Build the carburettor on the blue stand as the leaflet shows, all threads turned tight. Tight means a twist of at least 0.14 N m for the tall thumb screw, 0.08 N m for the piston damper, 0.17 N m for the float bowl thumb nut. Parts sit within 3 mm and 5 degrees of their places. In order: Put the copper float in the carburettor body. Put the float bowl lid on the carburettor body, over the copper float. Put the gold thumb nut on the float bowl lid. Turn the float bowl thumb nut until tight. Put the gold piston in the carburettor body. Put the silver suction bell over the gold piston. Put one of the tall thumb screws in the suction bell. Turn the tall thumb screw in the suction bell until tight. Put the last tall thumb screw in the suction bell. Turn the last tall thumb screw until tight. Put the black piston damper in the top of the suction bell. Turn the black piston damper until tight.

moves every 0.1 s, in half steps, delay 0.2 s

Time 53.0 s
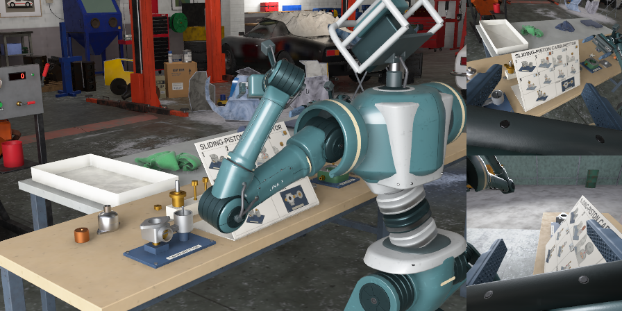C514 R554594730436507423424478561110e638632733 L516557619480529594598506519110e493607557

hold
R500494500 L500494500
R500480500e500482500 L500480500e500480500
R500464500e500464500 L500466500e500466500
R500454500e500456502 L500454500e500454498
R500452500e498456502 L500452500e498450496
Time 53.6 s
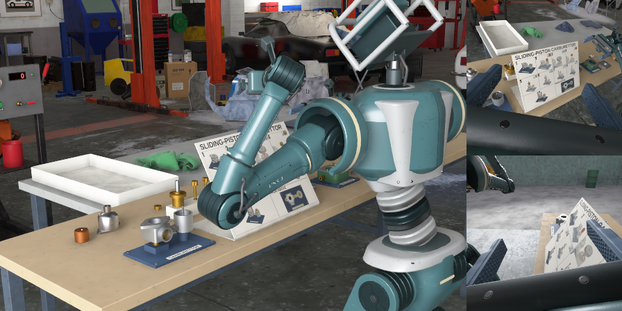C514 R554589730436507423424478561110e638628734 L516552619480529594598506519110e493603557

R500456500e500458500 L500456500e498454500
R500460500e500460498 L500460500e500462502
R500470500e504464496 L500470500e502472504
R500486500e504478496 L500486500e502488504
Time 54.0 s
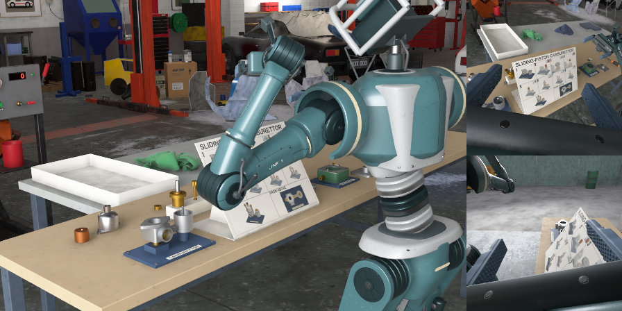C514 R554579730436507423424478561110e638619734 L516542619480529594598506519110e493593556

hold
hold
hold
hold
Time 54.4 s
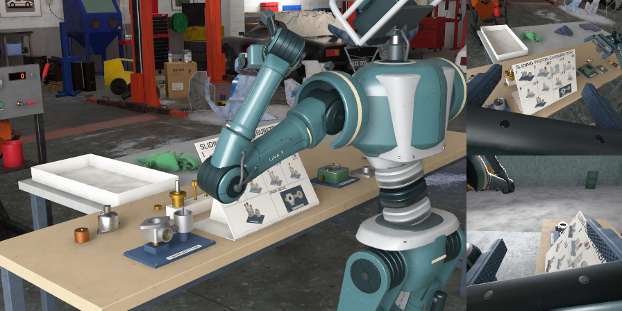C514 R554577730437507423424478561110e638616733 L516541619480529594598506519110e493591557

R498480500500502496460
R494460504500504490460
R482450516500510474460
R466450528500516458460
R452470540498522450466
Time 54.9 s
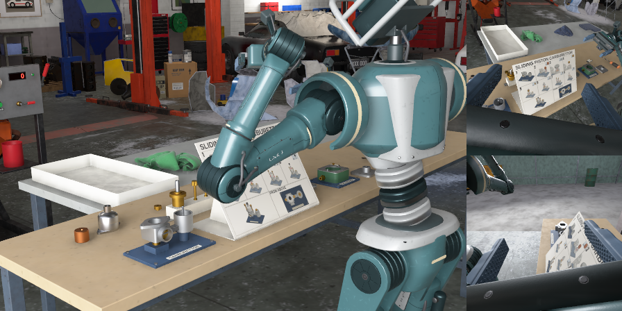C514 R553572731435511425424483563096e636610738 L516541619480529594598506519110e493591557

R444498547499528446500
R442518549498532448500
R444528549498534448500
R449534554498536450500
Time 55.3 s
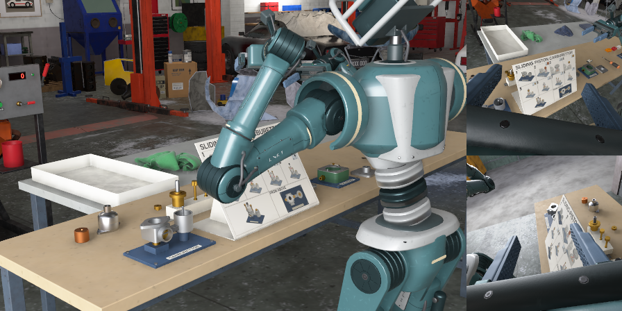C514 R542567740432537437435511576060e630593746 L516541619480529594598506519110e493591557

R453536560500540454500
R461536564500542456500
R467536566500546458500
R475536570502548460500
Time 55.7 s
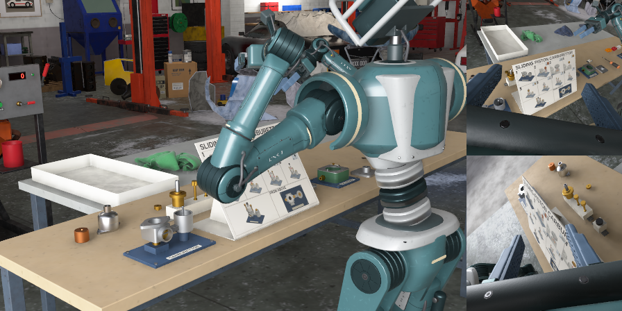C514 R531574752435561456467530590057e622582749 L516541619480529594598506519110e493591557

R481534574504548462500
R489532578504550466500
R497534578506554468500
R501540574508554472500
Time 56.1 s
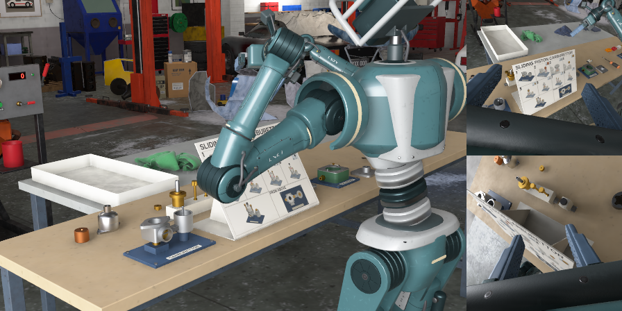C514 R526581768444580479510532594057e615572748 L516541619480529594598506519110e493591557

R503546568510556474500
R501556560512556478500
R504562550514556480500
R506570540514556482500e478520490
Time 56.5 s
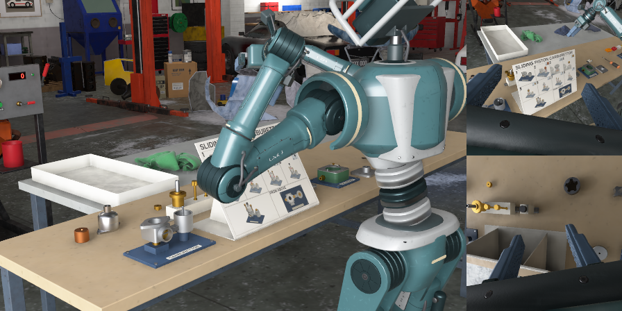C514 R526590784458591506554520582057e610569747 L516541619480529594598506519110e493591557

R506572532516556486500e482530488
R504570522516546490500
R504564514512534494500
R502550506508520498500
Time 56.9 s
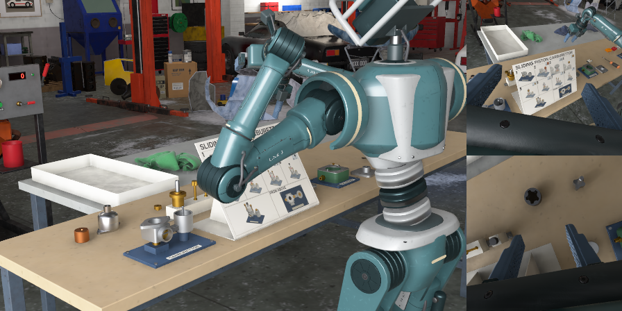C514 R527606792477593530584504554057e605574744 L516541619480529594598506519110e493591557

R502536502
R500518500500502500500
hold
hold
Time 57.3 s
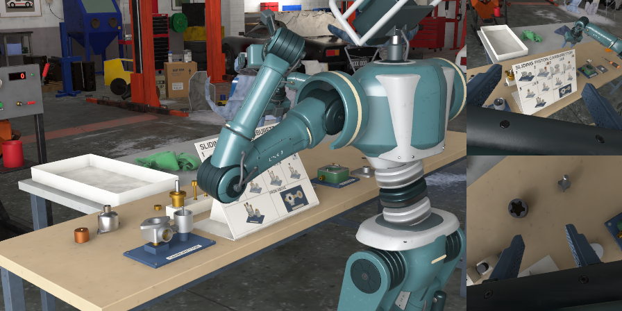C514 R528616794482591537590500543057e605577743 L516541619480529594598506519110e493591557

hold
hold
B501502503
B502506508
B504511515
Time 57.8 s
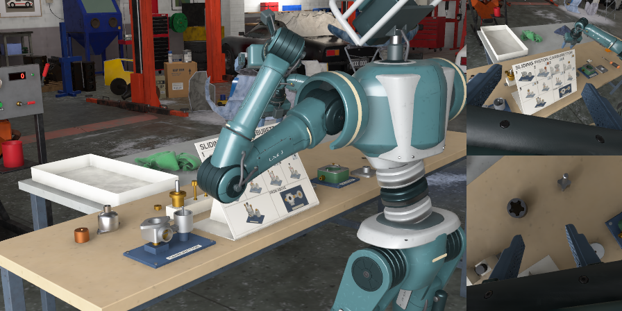C514 R527616794483591537591500542057e604577743 L516541619480529594598506519110e493591557

B506516521
B507519526
B508523531
B509526535
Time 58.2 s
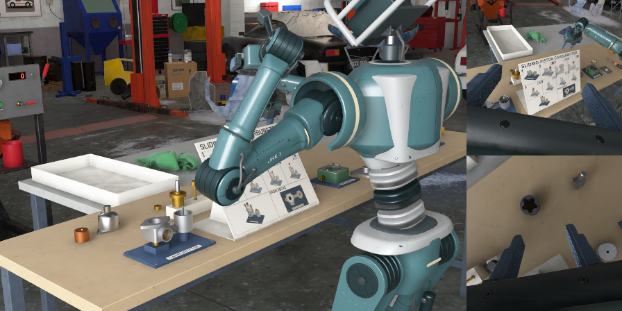C514 R514616788481591536588500547057e591577741 L511541613476529593597506524110e491591548

B510530539
B510532543
B511534546
B512536548
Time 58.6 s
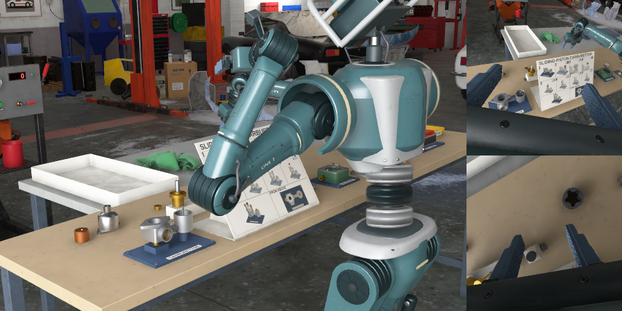C514 R484616772477591533582500557057e565577733 L502541598465529589594506535110e489591530

B512537550
B512538551
B512538551
B512537550
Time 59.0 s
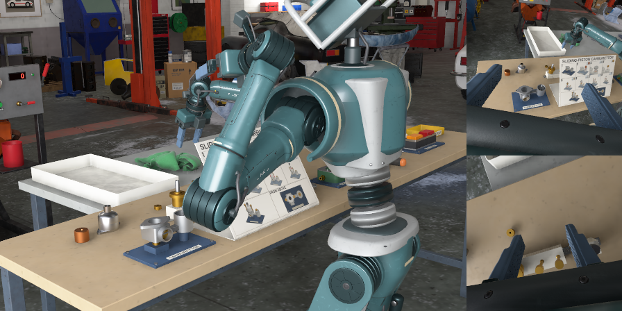C514 R449616745472592529573500568057e534577719 L492541576452529583587506548110e490591507

B512536548
B511534546
B511532544
B510530541
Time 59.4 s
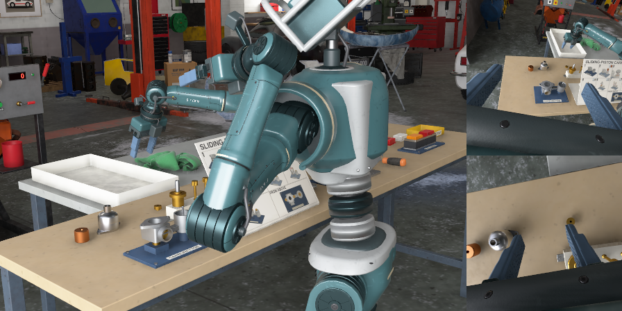C514 R417616714468591525562500579057e506577701 L485541552440529575579506561110e494591484

B509527536
B508524531
B507520527
B506516522
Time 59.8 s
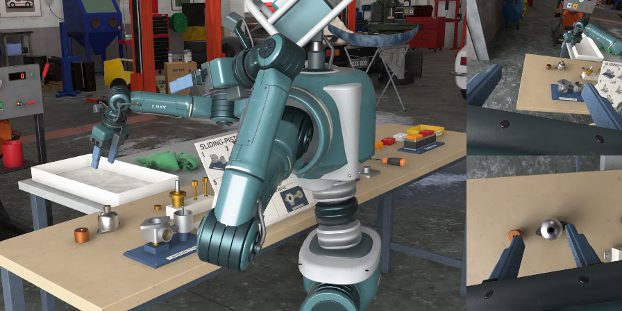C514 R396616685465591521552500585057e486577684 L483541533432529567571506570110e499591468

B504512516
B503507510
hold
hold
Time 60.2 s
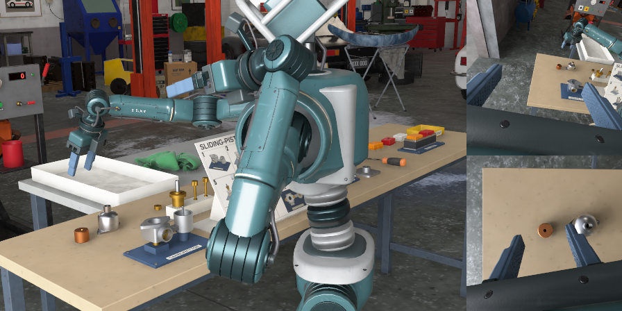C514 R386616670464591519547500588057e478577676 L482541524428529563567506574110e502591460

hold
hold
hold
hold
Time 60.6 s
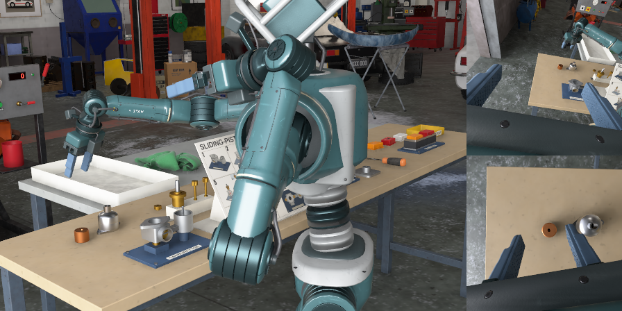C514 R386616670464591519546500589057e478577676 L483541524428529563567506574110e502591460

hold
R500516500
R500534500
R500556500498498500500
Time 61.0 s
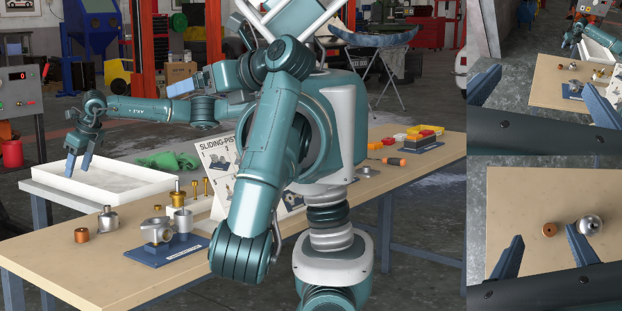C514 R386617669464591519546500589057e478578676 L483541524428529563567506574110e502591460

R500572498496498502500
R500584500
R500590500
R500586498
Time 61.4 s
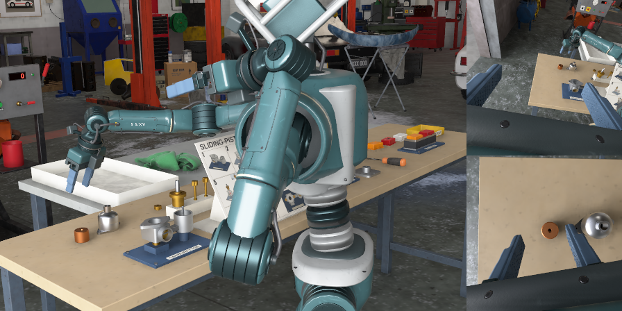C514 R386632670463592517546502589057e479585676 L483541524428529563567506574110e502591460

R500580500502500500500
R500568502
R500554500502500500500
R500540500
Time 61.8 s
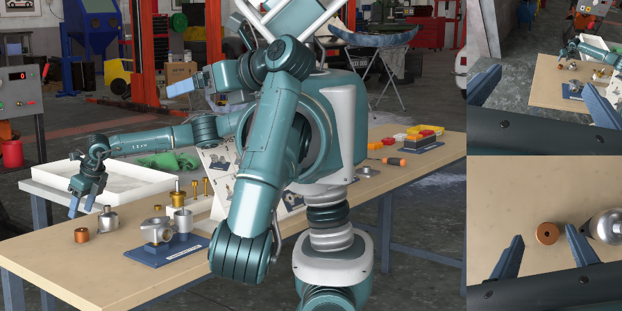C514 R385649670463591518545501589057e480591671 L483541524428529563567506574110e502591460

R500526498502500500500
R500512500
R500504500
hold
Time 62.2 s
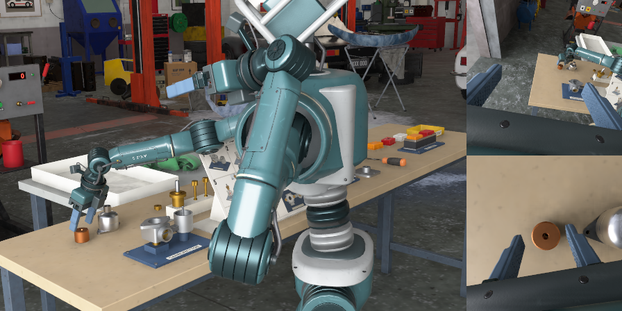C514 R385656669464591519546500589057e479593668 L483541524428529563567506574110e502591460

hold
R500508502
R500516502
R500518500
R498514500
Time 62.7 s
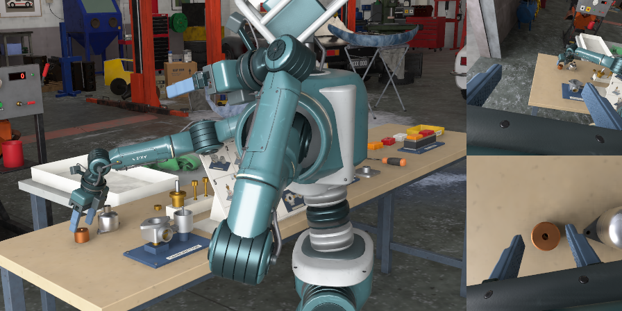C514 R385657670464591519546500589057e479594667 L483541524428529563567506574110e502591460

hold
R500502502
hold
R500500500500500500480
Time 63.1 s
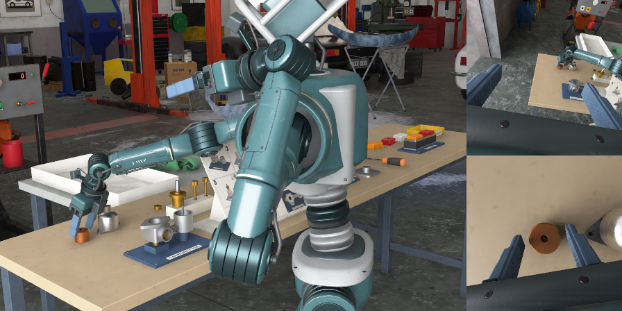C514 R385659670464591519546500589057e479594666 L483541524428529563567506574110e502591460

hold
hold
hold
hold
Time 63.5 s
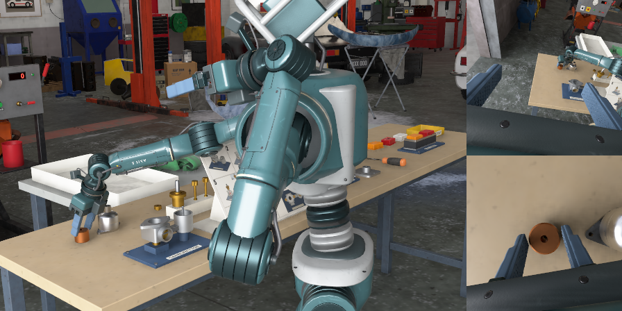C514 R385659670464591519546500589040e479594666 L483541524428529563567506574110e502591460

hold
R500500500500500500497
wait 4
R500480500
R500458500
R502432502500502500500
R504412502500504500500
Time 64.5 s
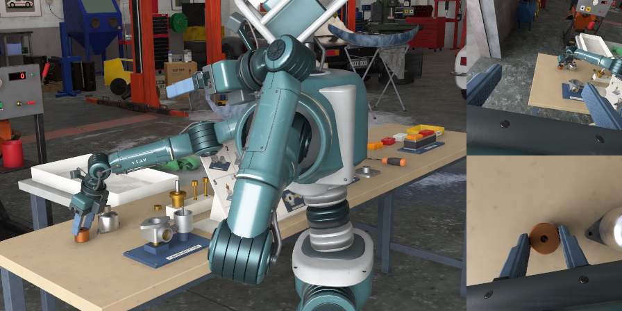C514 R385656670464591519545500589040e479593668 L482541524428529563567506574110e502591460

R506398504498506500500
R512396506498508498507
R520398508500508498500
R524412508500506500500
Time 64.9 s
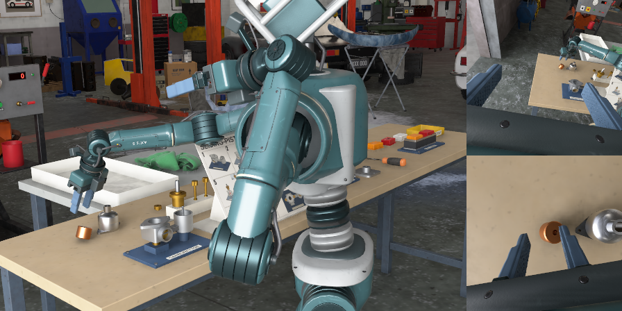C514 R386637670464591519549501587037e480585676 L483541524428529563567506574110e502591460

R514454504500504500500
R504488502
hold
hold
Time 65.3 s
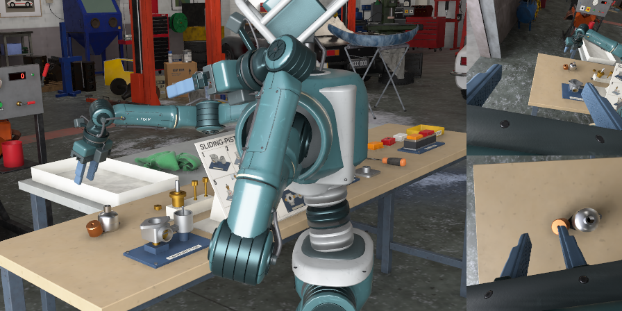C514 R390622672465591521552501585038e481581681 L483541524428529563567506574110e502591460

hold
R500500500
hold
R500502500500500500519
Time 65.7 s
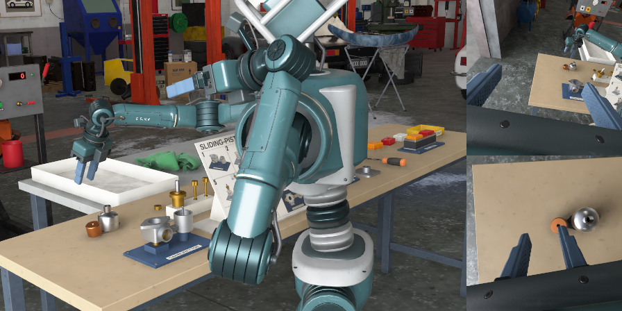C514 R390622672465591521552500585038e481581681 L483541524428529563567506574110e502591460

R500514502502494498500
R500528506502486496500
R500534506504478496500
R500536508504470494500
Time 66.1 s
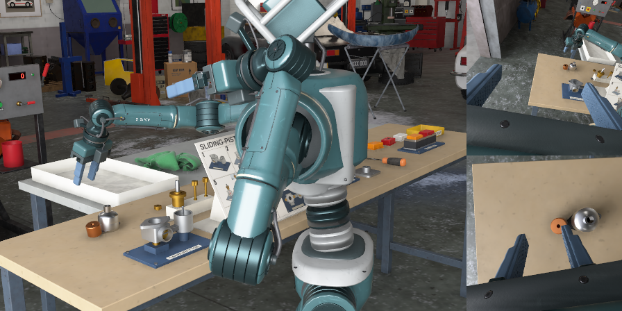C514 R390624672465592521549499587055e481582681 L483541524428529563567506574110e502591460

R500536506504466494500
R502536506506468494500
R502536506506468494500
R500536504506466494500
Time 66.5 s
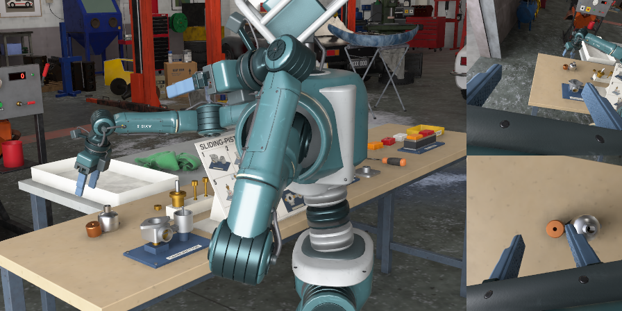C514 R390632674465592516529494596057e483585682 L483541524428529563567506574110e502591460

R500536506506466494500
R500536504504468494500
R502534506504468496500
R502534506506466496500
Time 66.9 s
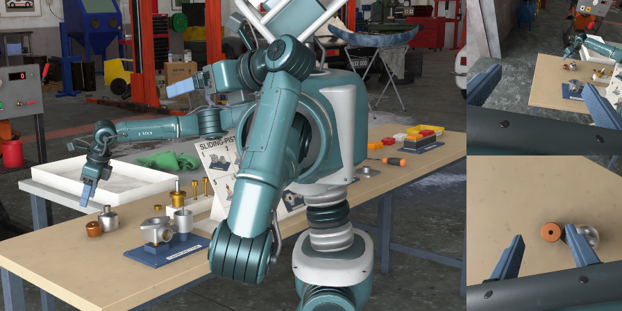C514 R390640675466593512503488599057e483587681 L483541524428529563567506574110e502591460

R502536508506466496500
R502536506504468496500
R504532506504476498500
R502526504502486500500
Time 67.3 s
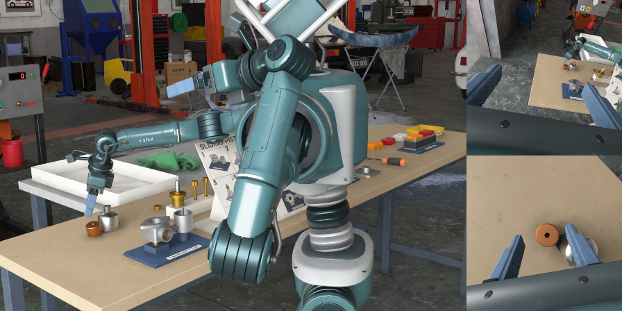C514 R391648676467594507478485596057e483589680 L483541524428529563567506574110e502591460

R502516504
hold
R500500500
hold
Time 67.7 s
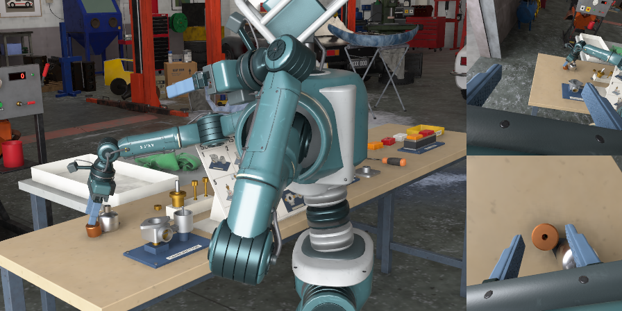C514 R391653677467594506469483594057e484591680 L483541524428529563567506574110e502591460

R500502500
R502512502502498502500
R504526504
R504528504
R502522504
hold
